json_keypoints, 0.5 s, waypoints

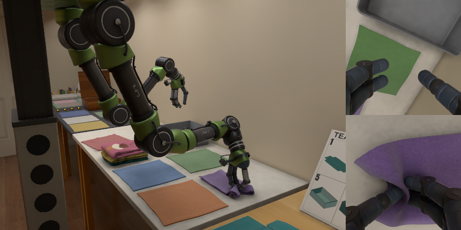R 556 -230 24, -1 0 -100, 0 100 0, 0, tips 0 -9 142, 12 9 144, -12 8 144. L 607 286 277, 17 0 -99, 92 35 16, 36, tips 0 27 146, 12 -26 147, -12 -26 147. Base. Camera -153 -1022 538, 47 86 -21, 88 -48 -3
{"right": {"points": [557.2, -229.4, 144.1, 556.2, -239.8, 24.1, 556.2, -219.3, 24.1], "thumb": [0.0, -9.0, 142.1], "index": [11.5, 8.8, 144.1], "middle": [-11.5, 8.2, 143.9]}, "left": {"points": [586.4, 285.7, 395.1, 632.7, 295.5, 281.3, 580.9, 275.7, 272.4], "thumb": [0.0, 27.2, 145.6], "index": [11.5, -26.1, 146.5], "middle": [-11.5, -26.2, 146.7]}, "base": [0.0, 0.0, 0.000]}

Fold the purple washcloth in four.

{"right": {"points": [555.7, -198.4, 183.9, 556.9, -219.9, 65.5, 557.1, -200.0, 63.5], "thumb": [0.0, 14.3, 128.4], "index": [11.5, -10.3, 135.1], "middle": [-11.5, -10.8, 134.9]}, "left": {"points": [586.3, 285.8, 395.3, 632.6, 295.7, 281.6, 580.7, 275.8, 272.6], "thumb": [0.0, 27.3, 145.6], "index": [11.5, -26.2, 146.5], "middle": [-11.5, -26.3, 146.7]}, "base": [0.1, 0.0, 0.000]}
